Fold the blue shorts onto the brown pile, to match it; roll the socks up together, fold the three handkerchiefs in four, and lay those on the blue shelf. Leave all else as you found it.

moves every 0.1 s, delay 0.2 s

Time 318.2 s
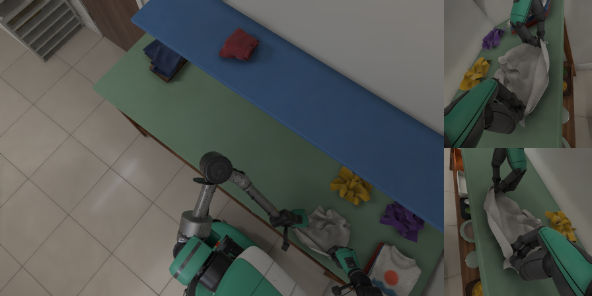C574 R617795216500600500486500599000t521547621i531556625m508551626r488547622l473549609e611726112 L578794251500600500400500500000t515454621i523447626m503448624r487453622l472451609e492706295

R500476503499503502500 L499477504498496500500
R499471505499503502500 L498472505497495500500e487483496
R499469507500503502500 L497470506497495500500e485481495
R497470508500503503500 L496470506498495500500
R497471509500503503500 L495471507498495500500
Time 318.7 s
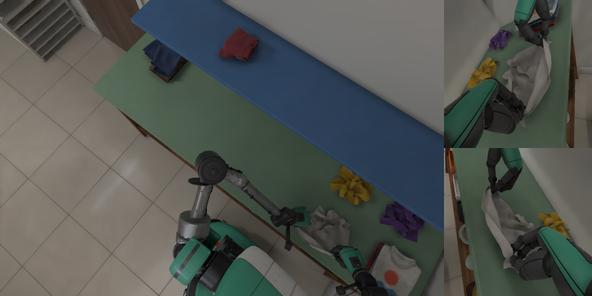C574 R616784218498600499490500600000t521547621i531556625m508551626r488547622l473549609e611726112 L577784252501600496400500494000t515454621i523447626m503448624r487453622l472451609e488702295

R495471510499503502500 L494472508498495500500
R493472512499503502500 L492473510498495500500
R491473513500503502500 L489472512498495500500
R489473515500503503500 L487472514498495500500e472493498
R487473516500502503500 L485473515498496499500e470496498
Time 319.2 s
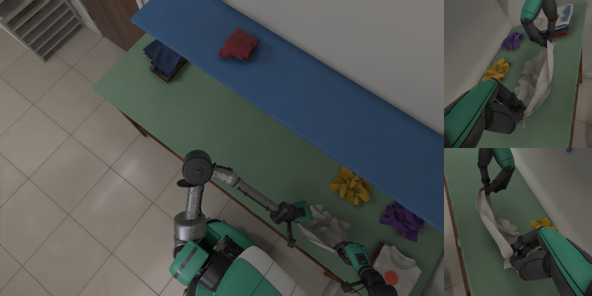C574 R614770223493600499496500600000t521547621i531556625m508551626r488547622l473549609e614727115 L574770256501600493401500485000t515453621i523447626m503448624r487453622l472451609e478695294

R486474518500502502500 L484475516497496499500e468500499
R485476518500503502500 L483476517497496500500
R484477519500503502500 L482477518498495500500
R484478518500503502500 L482478517498495500500
R483480518500503502500 L482480517498496500500
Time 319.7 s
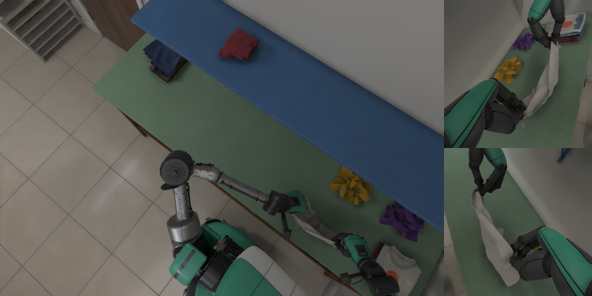C574 R607756232489599500501500600000t521547621i531556625m508551626r488547622l473549609e621729125 L566756264503599488403501478000t515453621i523447626m503448624r487453622l472451609e463695293

R483482517500503503500 L482482517498496500500
R483483518501502503500 L482483518498497500500
R483484518501503502500e508496527 L482484518498497500500
R482484518500503502500 L481484518498497500500e477509495
R480485518500503502500 L480484519498497499500e477510494
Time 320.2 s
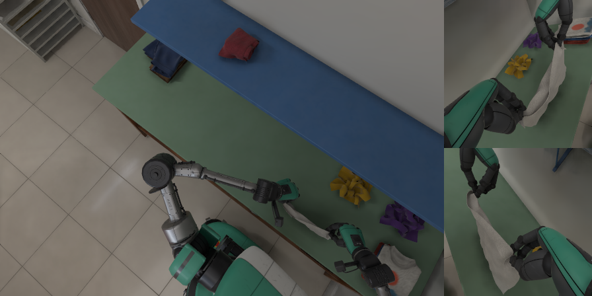C574 R598747241484599501505500600000t521547621i531556625m508551626r488547622l473549609e627730139 L557747273505599485404500471000t515453621i523447626m503448624r487453622l472451609e449699292

R479485519501503502500 L480485520498497499500e478510494
R479486520501503502500 L479487520498497500500e479515496
R479487520500503502500 L478487520498497500500e483518497
R478488520500503502500 L478488521498497500500m502510495
R477488520501503502500 L477488522498497499500
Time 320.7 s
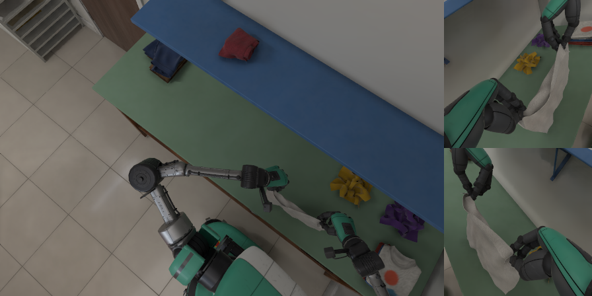C574 R588739251481598502511500599000t521547621i531556625m508551626r488547622l473549609e631727155 L546739283507598482406500466000t515453621i523447626m503447624r487453622l472451609e437705290

R477490520501503502500 L477489521498497499500
R478492519501502502500 L478491520499497500500
R481493517500502502500 L481494518499498500500
R485495512500502502500 L485495514499498500500
R489497508 L490497509
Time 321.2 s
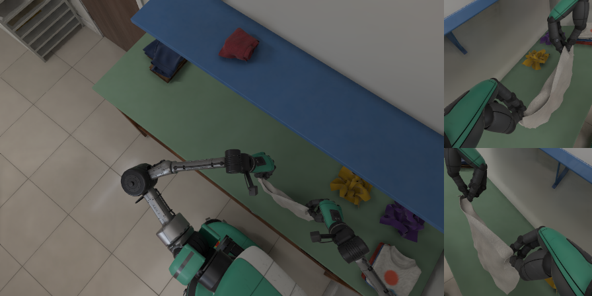C574 R575734262477597503516500599000t521547621i531556625m508551626r488547622l473549609e630723174 L534734294510597479408500461000t515453621i523448626m505447625r487453622l472451609e427715287

R494499504 L495498504
hold
hold
L500500500
hold
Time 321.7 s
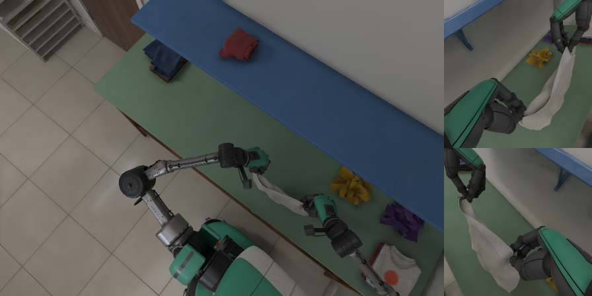C574 R573733265476597504517500599000t521547621i531556625m508551626r488547622l473549609e629722178 L531733297510597478408500460000t515453621i523448626m505447625r487453622l472451609e426716286

hold
hold
hold
hold
hold
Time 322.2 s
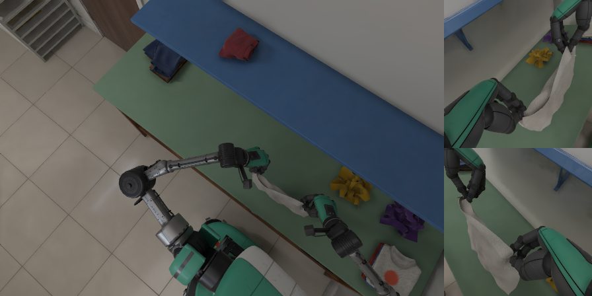C574 R573733265476597504517500599000t521547621i531556625m508551626r488547622l473549609e629722178 L531733297510597478408500460000t515453621i523448626m505447625r487453622l472451609e426716286

hold
hold
hold
hold
R500505500500501500500 L500501500
